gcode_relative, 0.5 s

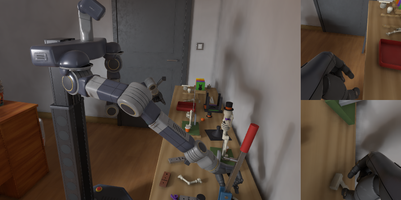R 734 -290 31, 45 -41 -80, 68 74 0, 13, tips 15 27 124, 16 66 126, 6 43 74, -10 40 66, -21 39 60. L 367 436 105, 55 16 -82, 45 -88 13, 11, tips 15 -28 124, 15 -65 126, 6 -43 74, -10 -40 66, -21 -38 59. Base. Camera 520 -967 648, -16 92 -35, 98 18 1

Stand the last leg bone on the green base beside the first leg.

T1 G91 G1 X7.7 Y-7.6 Z-15.7 A0.2 B-0.1 C0.0 S12.5
T2 G91 G1 X-0.2 Y0.0 Z0.1 A0.0 B0.0 C0.0 S11.1
